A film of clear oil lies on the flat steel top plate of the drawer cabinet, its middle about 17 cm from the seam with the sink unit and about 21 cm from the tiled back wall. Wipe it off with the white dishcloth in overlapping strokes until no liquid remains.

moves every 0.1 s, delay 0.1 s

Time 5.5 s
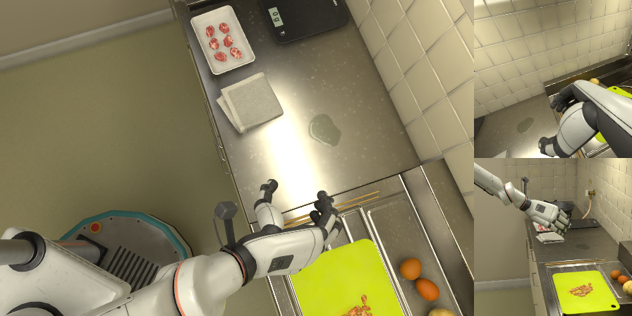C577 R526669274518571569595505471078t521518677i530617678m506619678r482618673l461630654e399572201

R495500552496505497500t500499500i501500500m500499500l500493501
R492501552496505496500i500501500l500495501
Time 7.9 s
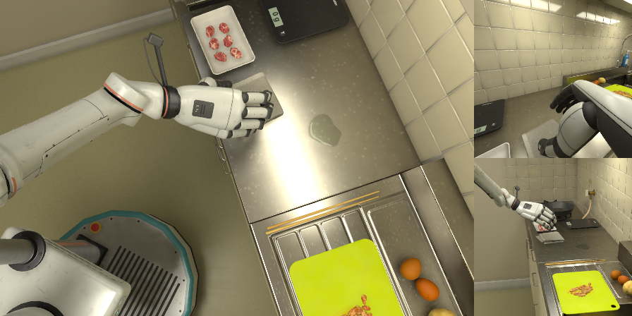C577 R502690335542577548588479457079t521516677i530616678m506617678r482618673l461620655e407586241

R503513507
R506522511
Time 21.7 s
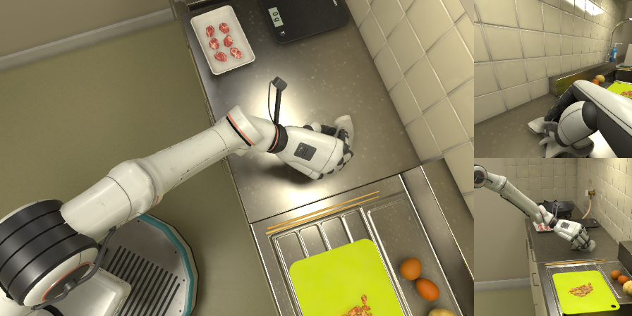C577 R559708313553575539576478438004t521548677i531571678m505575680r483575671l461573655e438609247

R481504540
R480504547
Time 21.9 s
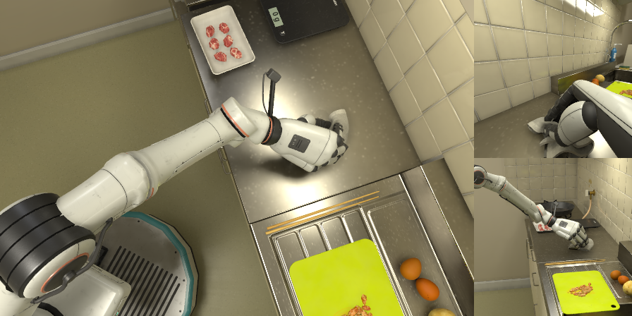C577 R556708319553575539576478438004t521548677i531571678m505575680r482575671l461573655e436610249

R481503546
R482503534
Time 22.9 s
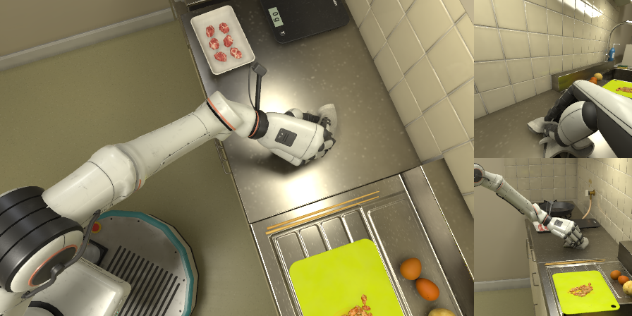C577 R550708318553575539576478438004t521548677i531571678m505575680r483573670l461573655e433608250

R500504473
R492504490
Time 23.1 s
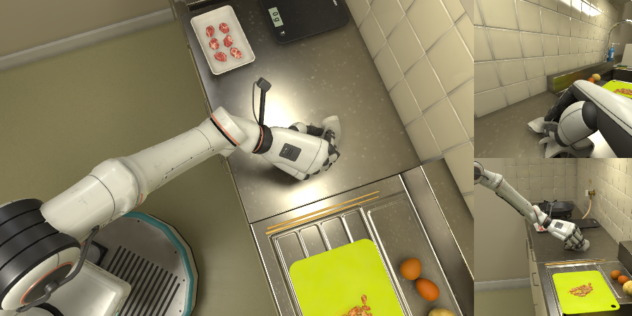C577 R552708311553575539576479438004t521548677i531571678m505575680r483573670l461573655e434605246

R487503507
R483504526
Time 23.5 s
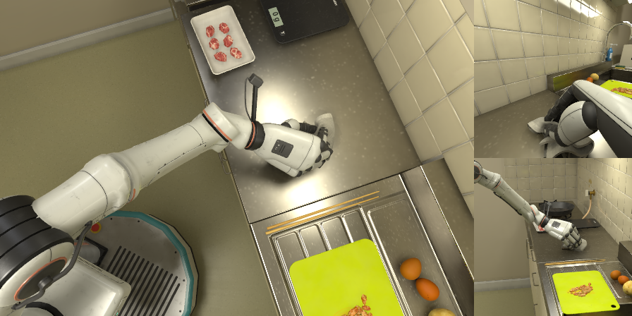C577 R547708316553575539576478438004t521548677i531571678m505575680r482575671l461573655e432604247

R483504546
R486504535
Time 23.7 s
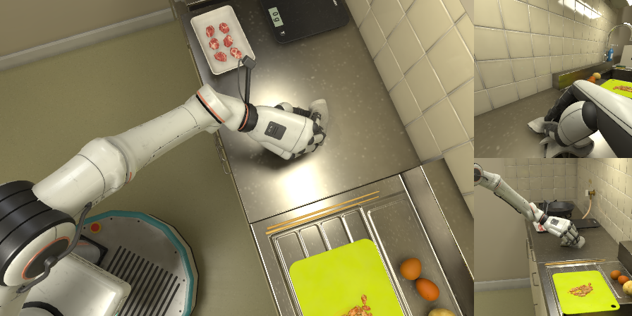C577 R543708327553576538575478438004t521548677i531571678m505575680r482575671l461573655e430608252

R490503524
R495503513
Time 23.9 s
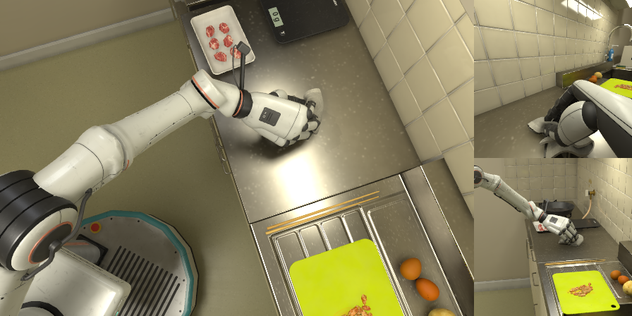C577 R541708333554576538575478438004t521548677i531571678m505575680r482575671l461573655e429611256

hold
hold
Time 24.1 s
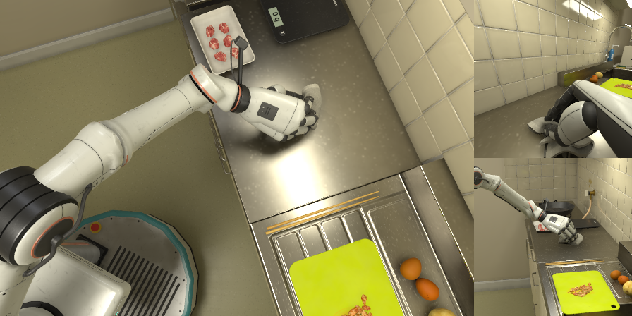C577 R540708335553576538575478438004t521548677i531571678m505575680r482575671l461573655e429613257

hold
R496497501
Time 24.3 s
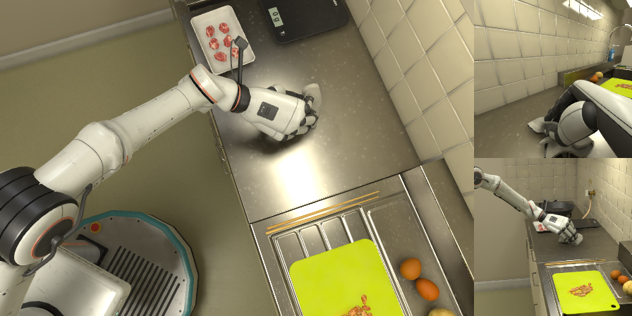C577 R540708335553576538575478438004t521548677i531571678m505575680r482575671l461573655e429613257

R493490501
R487480502501499500500
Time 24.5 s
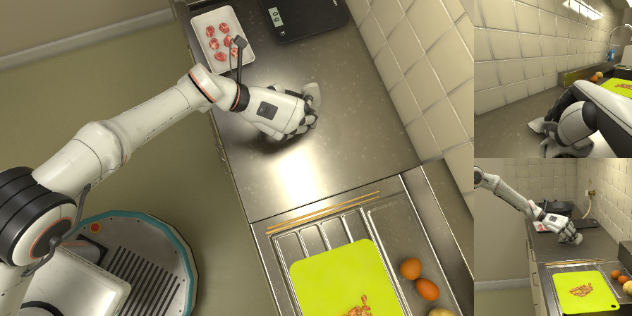C577 R539707336553576538576478438004t521548677i531571678m505575680r482575671l461573655e428612257

R481471502501498500500
R470472504500494500500
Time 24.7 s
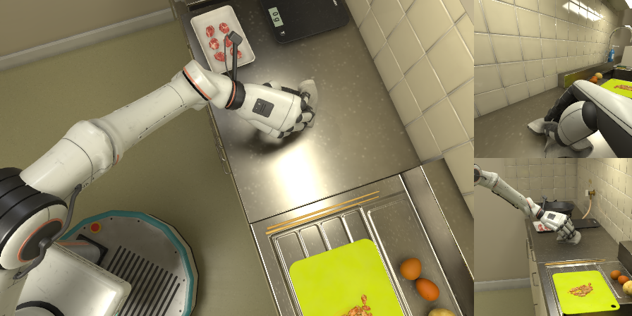C577 R536702336553575539576478439004t521548677i531571678m505575680r482574671l461573655e426609256

R460482506499490501500
R455493507499488501500
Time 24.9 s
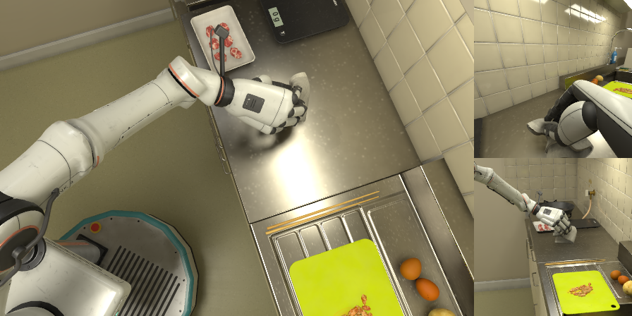C577 R529697338551575542580478443004t521548677i531571678m505575680r482574671l461573655e422603254

R455500507499488501500
R463510505500491501500
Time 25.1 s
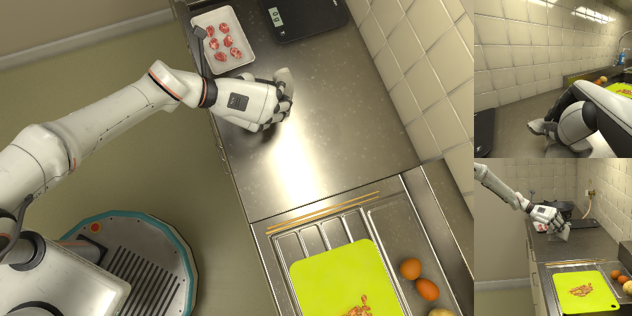C577 R519696340546576546584478451004t522548677i531571678m505575680r482574671l461573655e418598251

R473518504500494501500
R484523502500496501500t503537486
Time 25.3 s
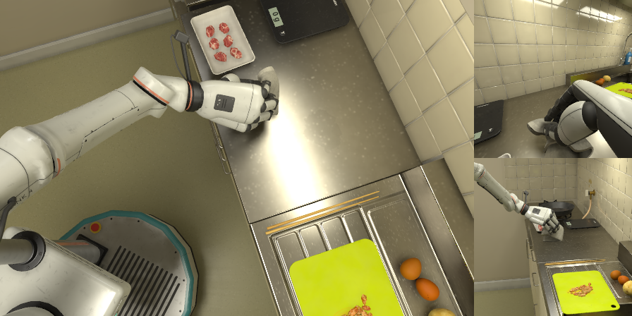C577 R511699341543576548587478456004t522547677i531571678m505575679r482574671l461573655e415595250

R492522501
R498515499
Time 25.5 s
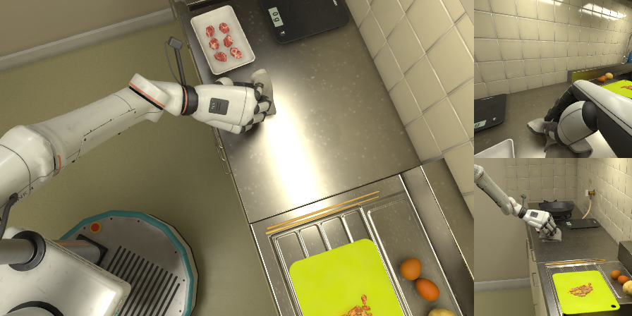C577 R508704342542576549588478458004t522548677i531571678m505575679r482574671l461573655e414596251

R499508499500500501500m501487494
hold
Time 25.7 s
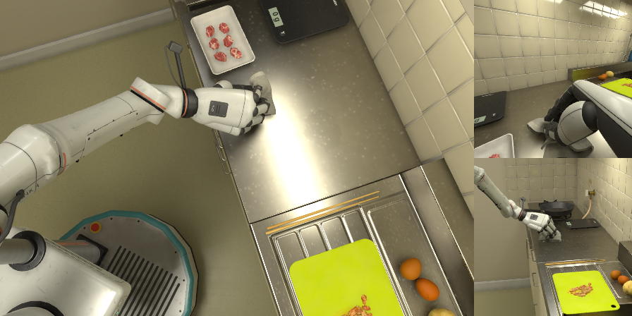C577 R508707342542576549588478458004t522548677i531571678m505575679r482574671l461573655e415598252

R500502499
hold
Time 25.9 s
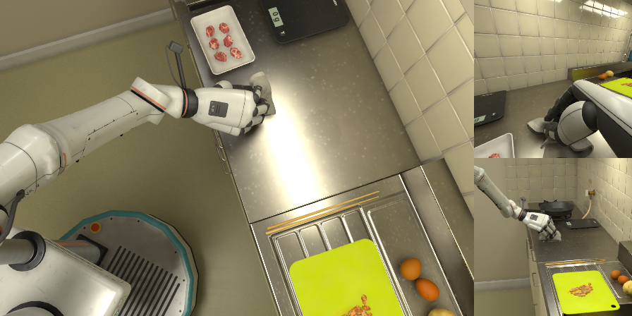C577 R508707342542577549588479458004t522548677i531571678m504574680r482574671l461573655e415598253

hold
hold
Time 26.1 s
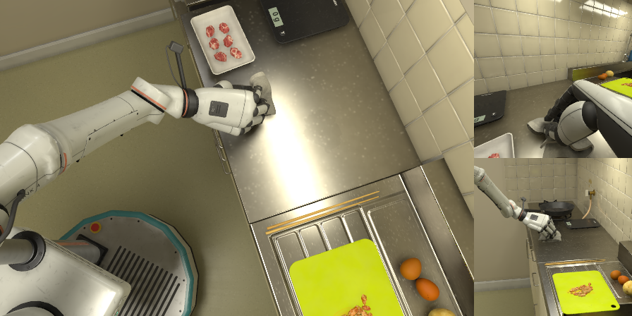C577 R508707342542577549588479458004t522548677i531571678m504574680r482574671l461573655e415598253

R500500499t502527492i498491497m501497498r500508503l497508502
R500499499t499489503i500528505m500531504r498535507l493529504
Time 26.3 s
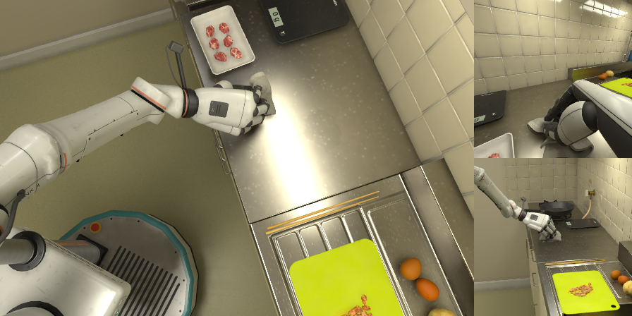C577 R508707342541577549588479458004t522548677i531571678m504574680r482574671l461573655e415598253

Rt499452502i500565502m501564501r499556505l495556498
R500499498t500437498i500571497m501565497r501556500l500555492
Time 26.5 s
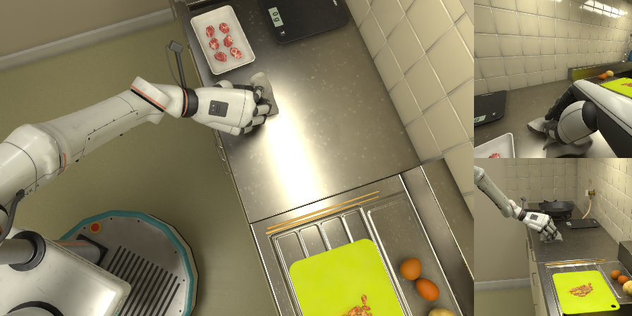C577 R508707342541577549588479458025t522544679i531586682m504594683r481597677l456594659e415598253

R500497498t500451494i499547494r503542495l505540487
R500495499t500479495i499518495m501515496r501525494l504520491
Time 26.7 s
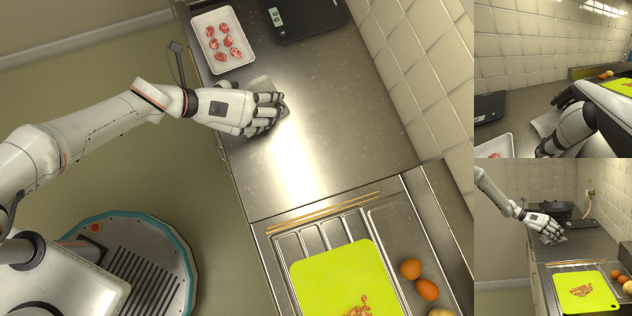C577 R508707342541577549588479458123t521496678i531639680m505641680r482636676l457635652e415598253

R500492499r500510497
R500490499r499501499l500504498
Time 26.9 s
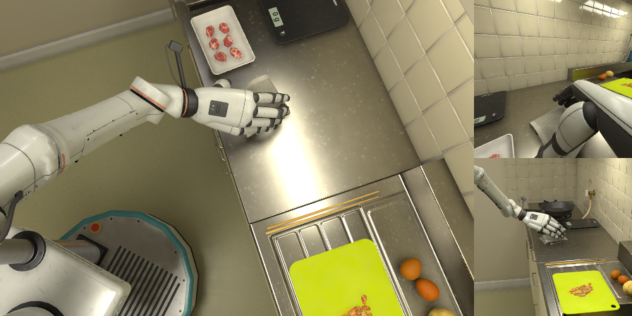C577 R508706342541577549588479458136t521485675i530647678m506649678r483652672l460646647e415597252

R500485499r499497501
R499480499
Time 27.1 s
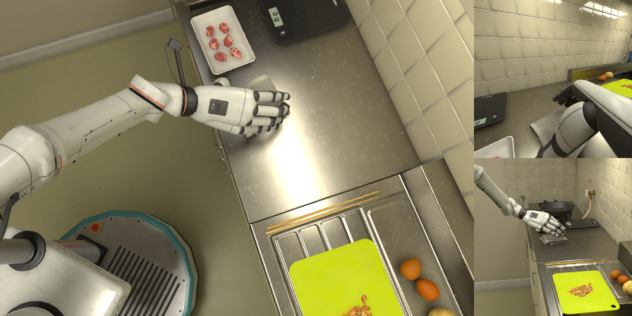C577 R508704342541577549588479458136t521484675i530646678m506649678r483651672l460648645e414596251

R497469496r500499500
R494462492
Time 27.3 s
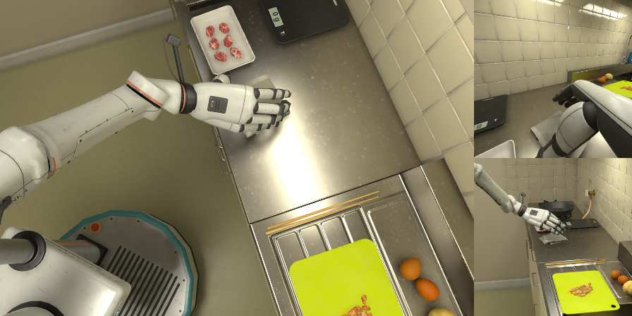C577 R508699342541577549588479458136t521484675i530646678m506649678r482650673l460646646e413595250

R488460484
R482461478
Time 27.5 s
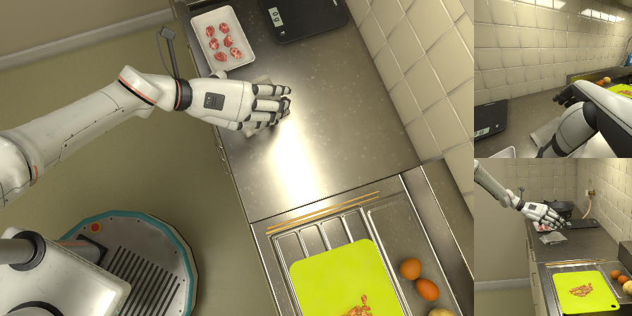C577 R506690340541577549588479458136t521484675i530646678m506649678r482650672l460646646e411590245

R479461474
R479464475
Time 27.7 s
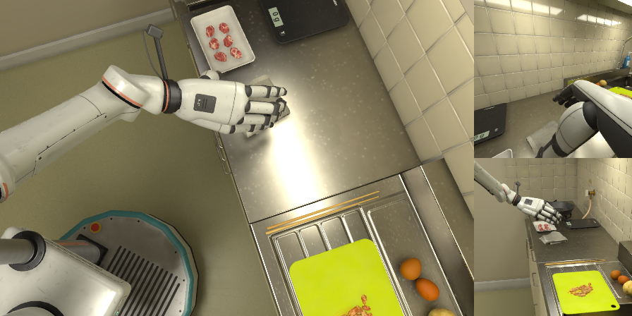C577 R502681334542576549588479458136t521484675i530646678m506649678r482650672l460646646e407585238

R483471479
R487479484
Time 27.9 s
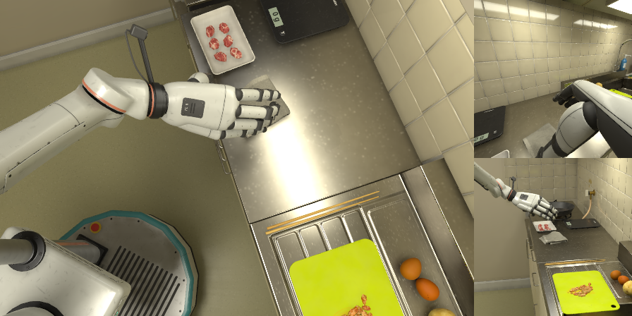C577 R497674329542576549588479458136t521484675i530646678m506649678r482650672l460646646e402580231

R494490492
hold
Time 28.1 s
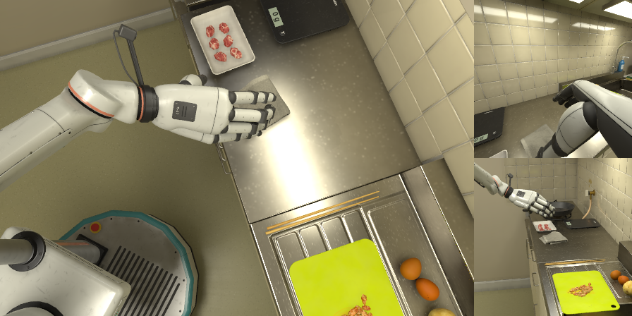C577 R495670327542576549588479458136t521484675i530646678m506649678r482650672l460646646e400577226

hold
hold
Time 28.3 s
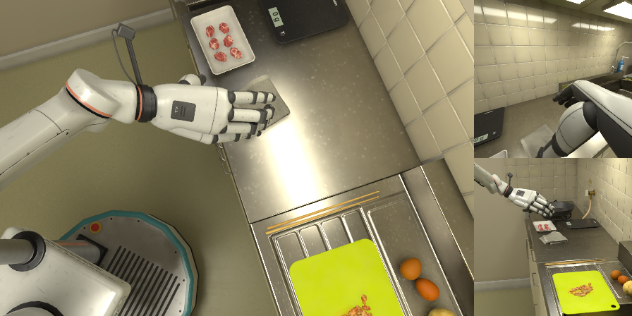C577 R495670327541577549588479458136t521484675i530646678m506649678r482650672l460646646e399577225

hold
hold
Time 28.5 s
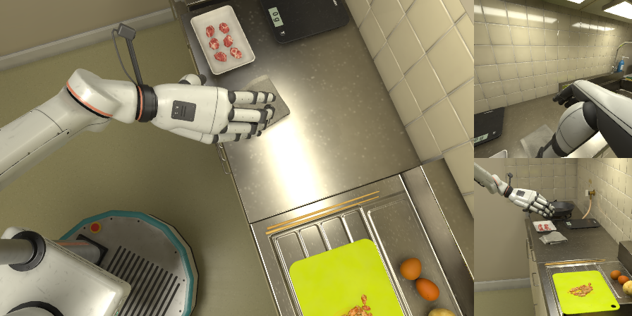C577 R495670327541577549588479458136t521484675i530646678m506649678r482650672l460646646e399577225

hold
hold
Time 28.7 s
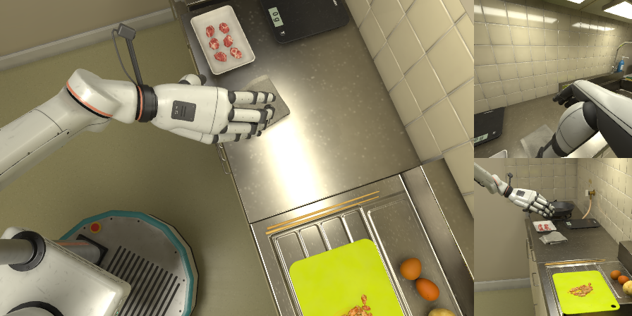C577 R495670327541577549588479458136t521484675i530646678m506649678r482650672l460646646e399577225

hold
hold
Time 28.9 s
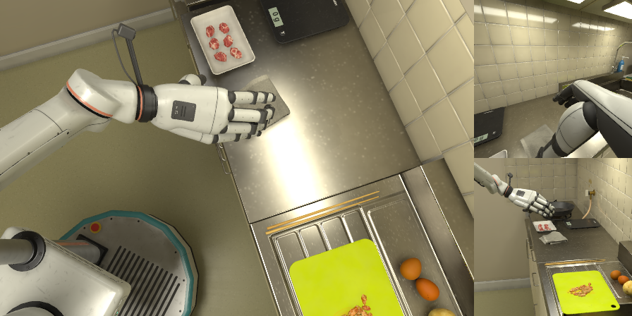C577 R495670327541577549588479458136t521484675i530646678m506649678r482650672l460646646e399577225

hold
hold
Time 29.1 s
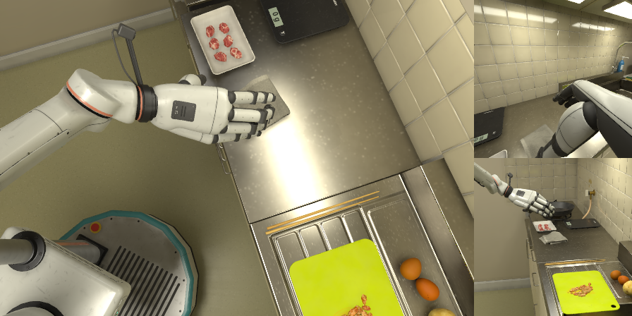C577 R495670327541577549588479458136t521484675i530646678m506649678r482650672l460646646e399577225

hold
hold
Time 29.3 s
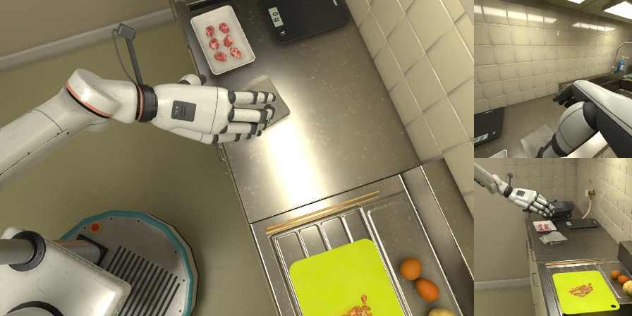C577 R495670327541577549588479458136t521484675i530646678m506649678r482650672l460646646e399577225

hold
hold
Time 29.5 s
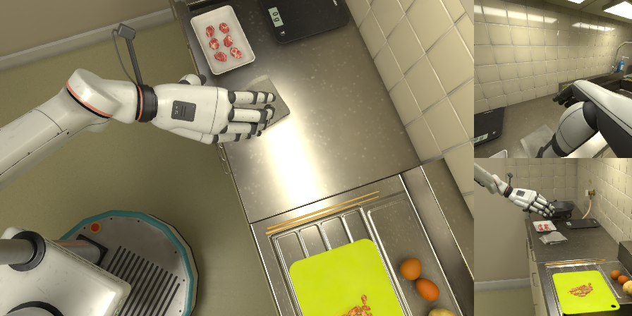C577 R495670327541577549588479458136t521484675i530646678m506649678r482650672l460646646e399577225

hold
hold
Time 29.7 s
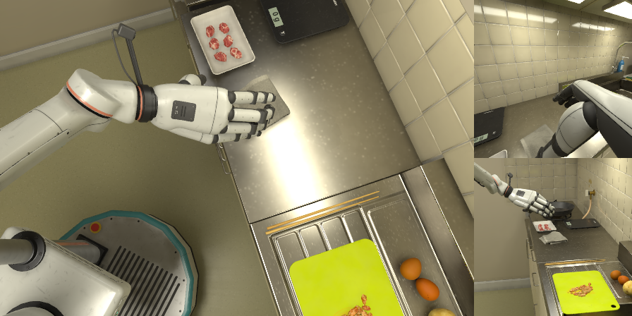C577 R495670327541577549588479458136t521484675i530646678m506649678r482650672l460646646e399577225

done
